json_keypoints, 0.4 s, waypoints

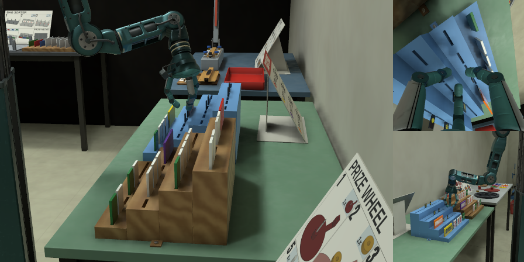R 436 5 147, 6 11 -99, -19 98 10, 33, tips 0 -25 153, 21 12 152, -22 13 152. Base. Camera 143 -1437 519, 21 93 -30, 97 -22 -1
{"arm": {"points": [429.3, -8.5, 266.1, 441.2, -21.0, 144.5, 431.3, 30.9, 149.7], "thumb": [0.0, -24.9, 152.6], "index": [21.2, 12.3, 152.3], "middle": [-21.7, 12.6, 152.2]}, "base": [0.0, 0.0, 0.000]}

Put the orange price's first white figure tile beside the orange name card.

{"arm": {"points": [384.5, -149.0, 269.1, 394.9, -163.2, 147.5, 384.9, -111.2, 152.1], "thumb": [0.0, -25.0, 152.6], "index": [22.2, 12.6, 152.3], "middle": [-21.9, 12.5, 152.2]}}
